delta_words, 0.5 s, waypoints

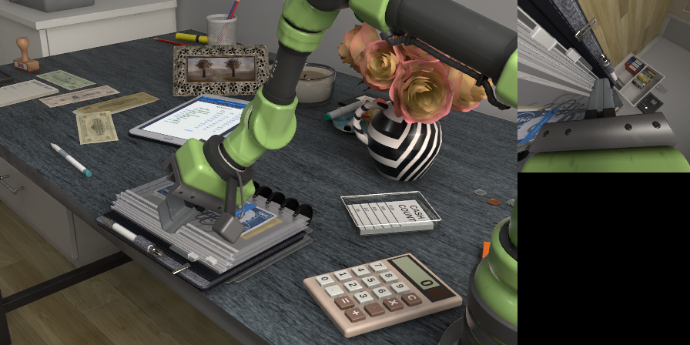R -113 399 726, -68 72 10, -68 -57 -45, 0. Camera 1199, 0 42 91, 100 1 0

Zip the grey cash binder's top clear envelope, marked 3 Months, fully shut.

R right 57 down 3 near 57 tipnear 1 ccw 2 tipright 2
